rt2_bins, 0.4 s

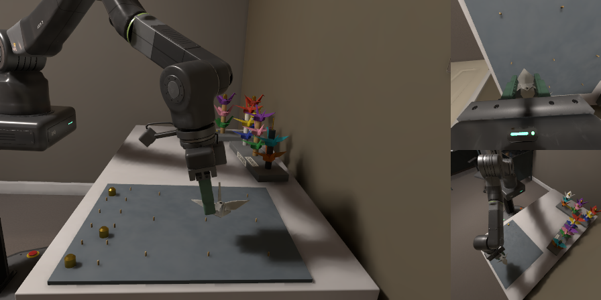R 626 -478 99, 21 1 -98, -3 100 0, 35. Base. Camera 598 -1026 381, 9 95 -31, 99 -7 7

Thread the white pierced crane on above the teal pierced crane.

0 159 193 157 127 128 134 174 128 128 128
